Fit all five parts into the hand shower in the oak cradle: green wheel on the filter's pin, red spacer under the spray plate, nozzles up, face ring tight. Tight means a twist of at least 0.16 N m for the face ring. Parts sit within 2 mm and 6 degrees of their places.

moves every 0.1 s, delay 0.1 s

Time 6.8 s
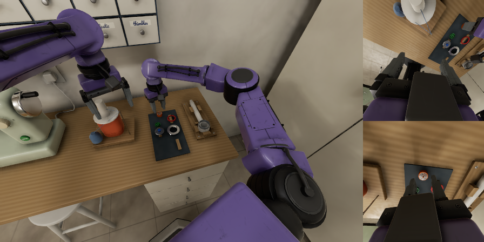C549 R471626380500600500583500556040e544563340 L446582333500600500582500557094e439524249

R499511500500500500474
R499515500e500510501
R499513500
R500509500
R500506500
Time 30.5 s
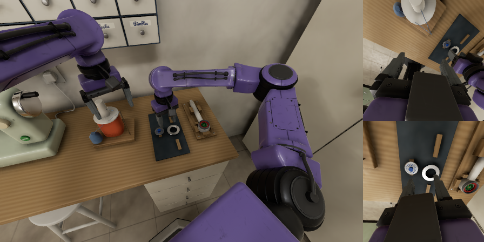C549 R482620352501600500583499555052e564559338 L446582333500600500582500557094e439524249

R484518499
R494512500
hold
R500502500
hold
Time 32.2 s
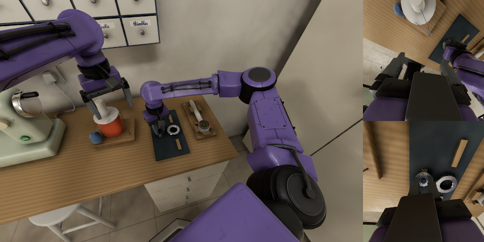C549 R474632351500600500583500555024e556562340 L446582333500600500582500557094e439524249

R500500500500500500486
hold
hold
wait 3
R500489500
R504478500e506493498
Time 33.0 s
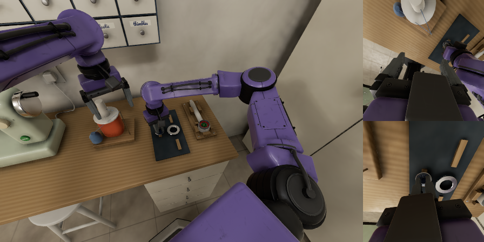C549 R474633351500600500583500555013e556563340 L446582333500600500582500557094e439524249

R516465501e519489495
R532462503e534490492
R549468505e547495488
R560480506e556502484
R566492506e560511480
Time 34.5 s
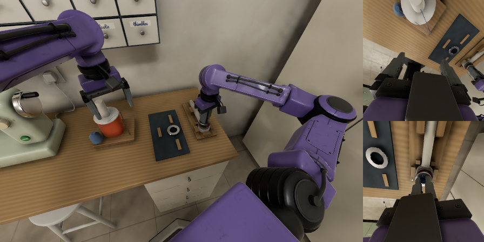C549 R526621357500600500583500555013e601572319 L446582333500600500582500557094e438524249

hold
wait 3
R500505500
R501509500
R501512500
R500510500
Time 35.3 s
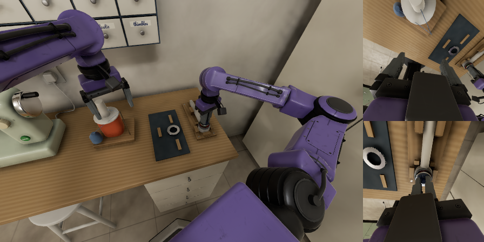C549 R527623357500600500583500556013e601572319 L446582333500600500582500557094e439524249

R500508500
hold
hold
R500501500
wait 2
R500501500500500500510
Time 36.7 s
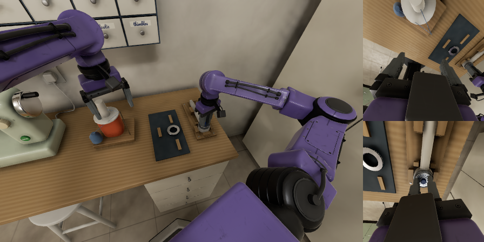C549 R527626357500600500583500556023e601573319 L446582333500600500582500557094e438524249

R477475498
R459478496500500500515
R444486495
R438494494500500500516e455478531
R437504494e449483530
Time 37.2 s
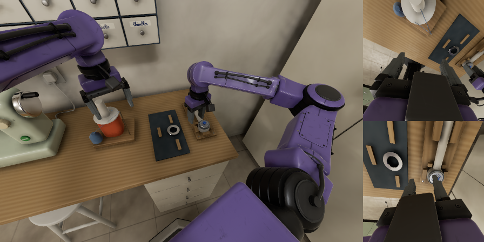C549 R513617356500600500583500556060e594567325 L446582333500600500582500557094e439524249

R439512494500500501512
R450522495
R464529496
R480529498
R491523499
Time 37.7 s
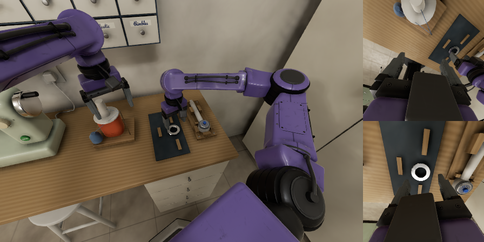C549 R492624354500600500583500555074e575561335 L446582333500600500582500557094e439524249

R497514500
hold
hold
hold
hold
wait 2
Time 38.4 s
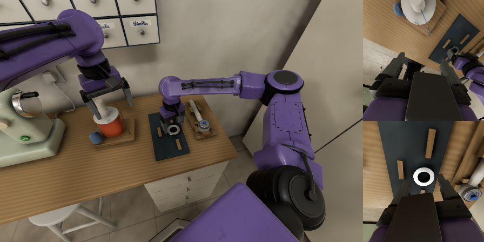C549 R490629353500600500583500555074e572563336 L446582333500600500582500557094e439524249

R500506500500500500497
R501511500500500500495
R501515500
R501513501
R500510500
R499506500
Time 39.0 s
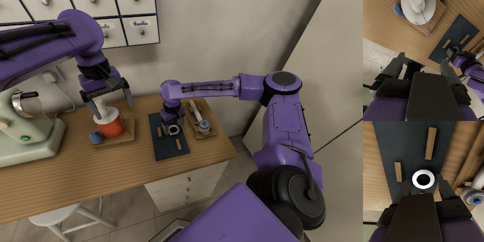C549 R491634354500600500583500555069e572564337 L446582333500600500582500557094e438524249

R500503500
R500501500e499505501
hold
R500500500500500500484
R500500500
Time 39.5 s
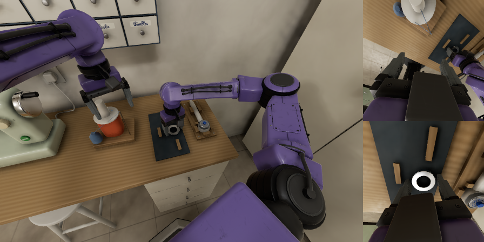C549 R491635354500600500583500556069e572566337 L446582333500600500582500557094e439524249

hold
hold
R500500500500500500494
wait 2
R500490500500491500500
R502478500500480500500
R511463500500462500500
R522456501500447500500
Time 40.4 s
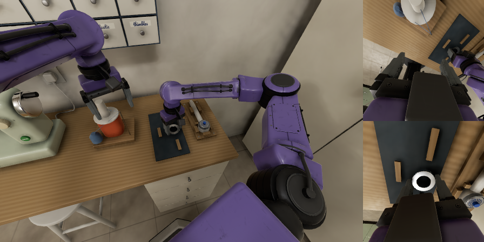C549 R491633354500600500578501562059e572565337 L446582333500600500582500557094e439524249

R538460503500437499500e535504485
R550471504500433499500
R559485505500433499500
R562495505500432499500
R558501505500432499500
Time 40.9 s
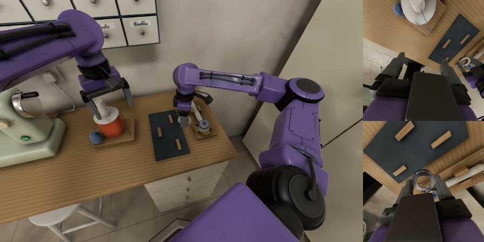C549 R506618355499600500503500600059e586567330 L446582333500600500582500557094e438524249

R550504504500432499500
R536506503500432499500
R524507502500434500500
R512506501500445500500
R505503500500460500500
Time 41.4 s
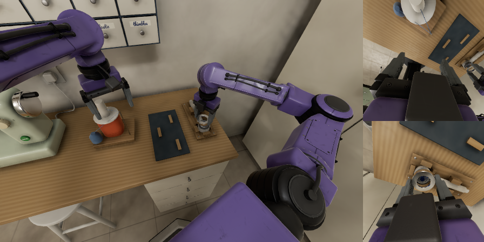C549 R525619357500600500418500557059e600572320 L446582333500600500582500557094e438524249

R501501500501478500500
R500500500501490500500
hold
hold
hold
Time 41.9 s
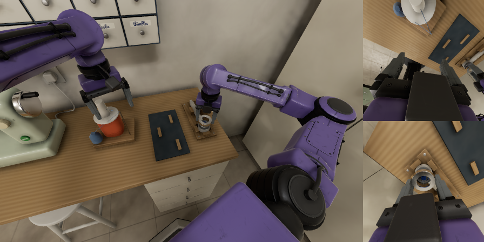C549 R527620357500600500403500524059e601573319 L446582333500600500582500557094e439524249

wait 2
R500505500
R500511500
R500514500
R500513500
R500508500
R500505500
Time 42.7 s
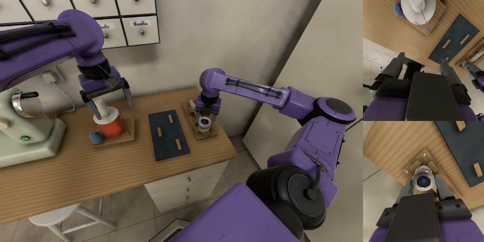C549 R527624357500600500403500524059e601573319 L446582333500600500582500557094e439524249

hold
R500501500
hold
hold
R500501500500522500500
R500501500500544500500
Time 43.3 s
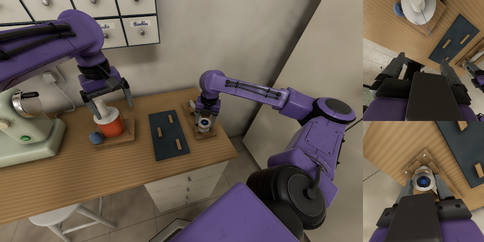C549 R527625357500600500403500524059e601573319 L446582333500600500582500557094e439524249

R500501500500562500500
R500501500500566501500
R500501500500567501500
R500501500500568501500
R500501500500568501500
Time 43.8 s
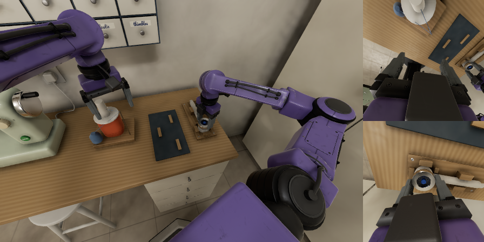C549 R527625357500600500456500590059e601573319 L446582333500600500582500557094e439524249

R500501501500568500500
R500501501500568500500
R500501501500568500500
R500501500500568500500
R500501500500568500500
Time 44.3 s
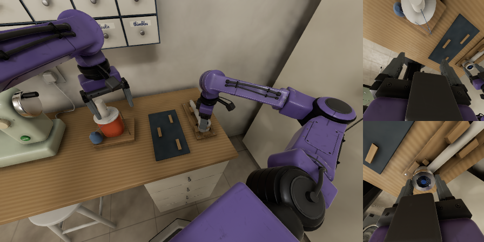C549 R527625357500600500542500591059e601573319 L446582333500600500582500557094e439524249

R500501500500568500500
R500501500500568500500
R500501501500567500500
R500501501500567500500
R500500501500567500500
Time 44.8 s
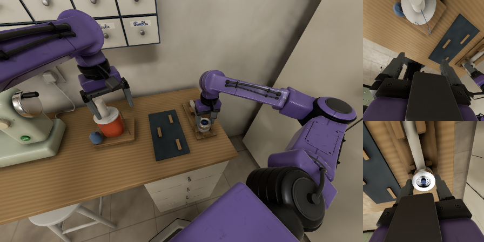C549 R527625357500600500599500514059e601573319 L446582333500600500582500557094e439524249

R500500500500567500500
R500500500500567500500
R501500500500564500500
R501500500500546500500
hold
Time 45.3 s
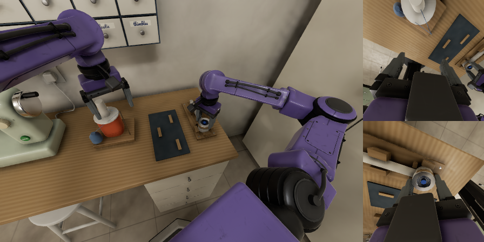C549 R527625357500600500567500426059e601573319 L446582333500600500582500557094e439524249

hold
hold
hold
R500500500500478500511
R500500500500455500500
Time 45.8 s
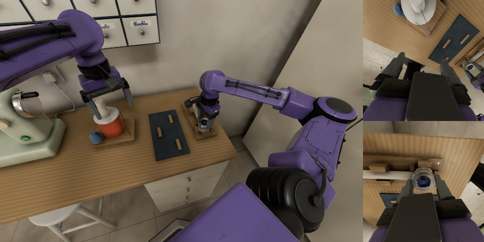C549 R527625357500600500549500413059e602573319 L446582333500600500582500557094e439524249

R500500500500437500500
R500500500500432499500
R500500500501431499500
R500500500501431500500
R500500499500431500500
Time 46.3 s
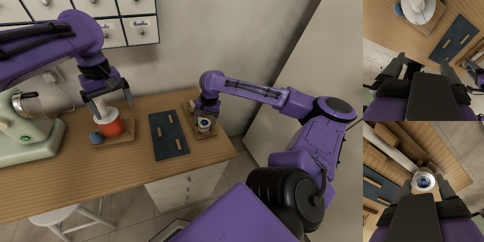C549 R527625357500600500597500475070e601572319 L446582333500600500582500557094e439524249

R500500499500432500500
R500500500500431500500
R500500500500431500500
R500500500500431500500
R500500500500432499500
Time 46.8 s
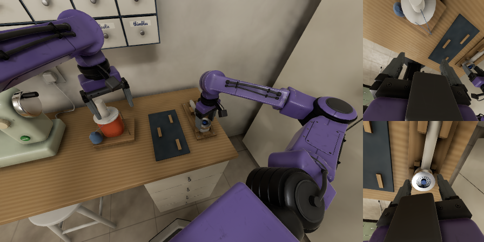C549 R527626357500600500572500569070e602573318 L446582333500600500582500557094e439524249

R500500500500432500500
R500500500500431500500
R500500500500431500500
R500500500501431500500
R500499500501432500500
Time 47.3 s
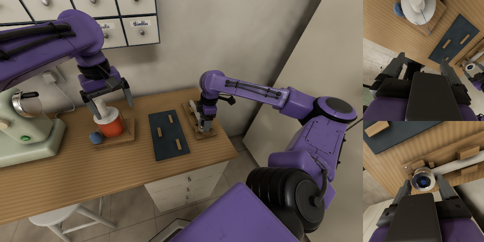C549 R527626357500600500480500598070e601572319 L446582333500600500582500557094e439524249

R500499499500432500500
R500499499500431500500
R500500500500431500500
R500500500500431500500
R500500500500432500500
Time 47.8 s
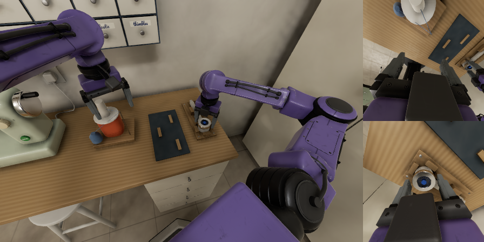C549 R527625357500600500403500526070e601572319 L446582333500600500582500557094e438524249

R500500500500432500500
R499500500501431500500
R499500500501431500500
R499500500500435500500
R500500500500454500500
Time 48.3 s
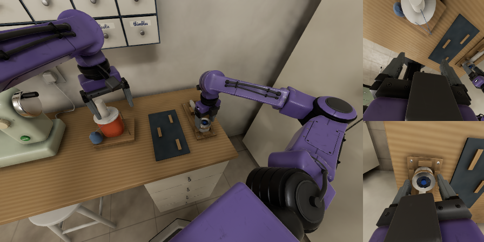C549 R527626357500600500420500440070e601572319 L446582333500600500582500557094e438524249

hold
R500500500500492500500
hold
hold
R500500499500523500483
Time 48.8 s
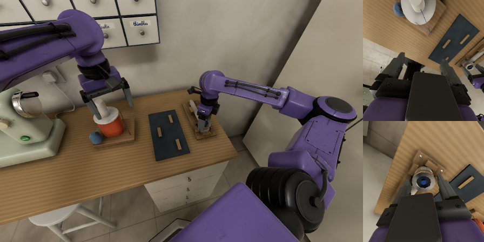C549 R527626357500600500451500413070e601572319 L446582333500600500582500557094e438524249

R500500499500546500500
R500499500500564500500
R500499500500568500500
R500500500500568500500
R500500500500569500500
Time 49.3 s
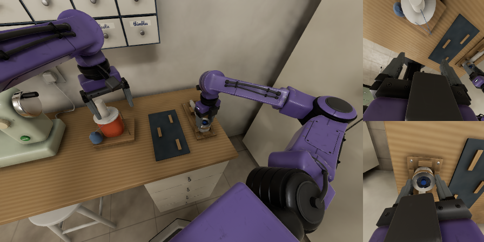C549 R527626357500600500410500456059e601572319 L446582333500600500582500557094e438524249

R500500500500569500500
R500499500500569500500
R500499500500569500500
R500499500500569500500
R500500499500569500500
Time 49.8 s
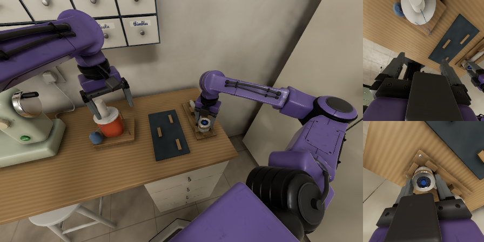C549 R527626357500600500415500553059e601572319 L446582333500600500582500557094e439524249

R500500499500569500500
R500500499500569500500
R500500500500569500500
R500500500500569500500
R500500500500569500500
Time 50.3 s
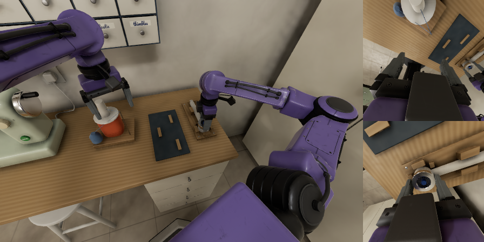C549 R527626357500600500500500600059e601572318 L446582333500600500582500557094e439524249

R500500500500569500500
R500500500500569500500
R500499500500569500500
R500499500500569500500
R500499500500569500500
